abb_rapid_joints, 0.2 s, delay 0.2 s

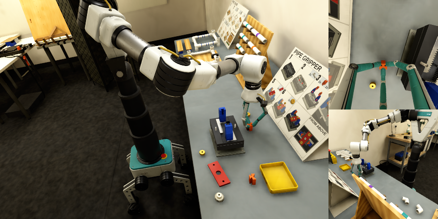R joints 58 50 -86 94 67 -72 -113, 552 -303 37, 0 0 -100, -94 35 0, 11, tips 0 -13 199, 11 7 200, -8 4 199. Torso joints 468. Base. Camera 251 -1018 740, -7 80 -59, 98 -6 -19
MoveAbsJ [58.1,50.1,-85.7,93.8,67.5,-71.5,-112.8], vmax, fine, tool0;
g_MoveTo 11.2;
Set_thumb [0.0,-13.3,199.4];
Set_index [11.2,7.4,199.8];
Set_middle [-8.1,4.4,199.4];
Set_torso [468.1];
Set_base [0.0,0.0,0.0];

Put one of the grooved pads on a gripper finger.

MoveAbsJ [61.5,55.9,-82.9,103.2,70.4,-77.5,-109.6], vmax, fine, tool0;
g_MoveTo 0.0;
Set_thumb [0.0,-5.2,197.0];
Set_index [0.3,-0.5,195.7];
Set_middle [1.3,-1.2,195.6];
Set_base [0.0,-0.1,0.0];
